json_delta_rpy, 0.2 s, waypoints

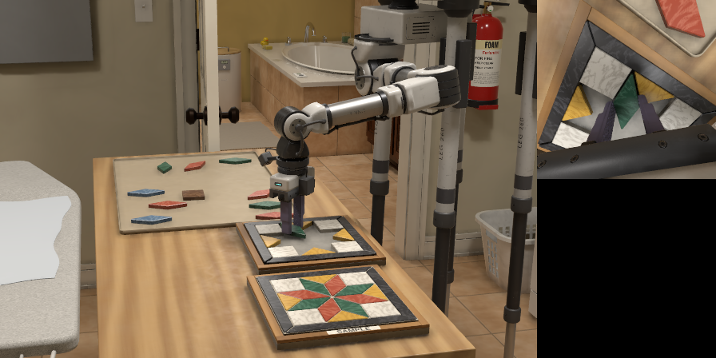R 668 342 36, 0 1 -100, -86 -52 0, 37. Base. Camera 1436 1832 655, -41 -86 -29, -90 43 0

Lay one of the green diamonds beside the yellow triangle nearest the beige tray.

{"arm": {"position": {"x": 0.0, "y": 0.0, "z": 0.1}, "grip": 0.47}}
